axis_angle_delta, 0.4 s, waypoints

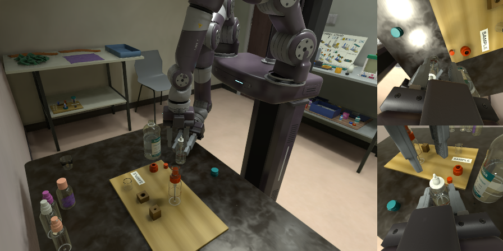R 388 97 55, 68 59 -43, 66 -75 1, 36. L 416 132 115, 1 1 -100, 93 -36 1, 41. Base. Camera 673 730 537, -39 -79 -48, -91 42 4

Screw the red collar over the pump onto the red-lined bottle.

right position: 0.0 0.0 -0.1; rotation: -0.24 -0.94 -0.24 0.1; gripper: 2.8
left position: 3.5 0.8 -2.4; rotation: -0.02 -0.01 1.00 33.4
base: 0.0 0.0 0.0
